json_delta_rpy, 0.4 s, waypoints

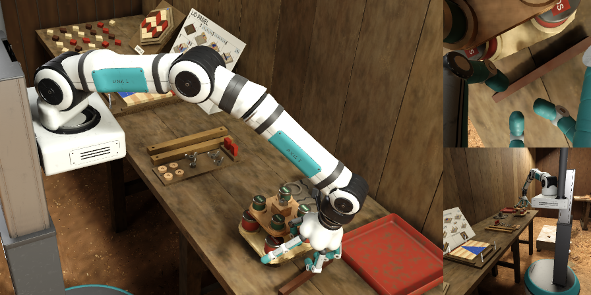R 489 -460 900, -7 31 -95, 22 -92 -31, 39, tips 0 -28 133, 111 -36 131, 16 22 133, -16 22 132, -113 -37 129. Base. Camera -169 -1157 1827, 42 72 -56, 88 -47 5

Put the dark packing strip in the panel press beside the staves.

{"arm": {"position": {"x": 9.5, "y": -2.8, "z": -44.1}, "grip": 0.19, "thumb": {"thumb_x": 0.0, "thumb_y": 3.0, "thumb_z": -1.0}, "index": {"index_x": 2.2, "index_y": -0.7, "index_z": -2.3}, "middle": {"middle_x": -2.3, "middle_y": -2.9, "middle_z": 0.1}, "ring": {"ring_x": 1.3, "ring_y": -2.3, "ring_z": 0.1}, "little": {"little_x": 0.1, "little_y": -0.1, "little_z": 0.1}}, "base": {"forward": 0.0, "left": 0.1, "turn_left": 0.0}}
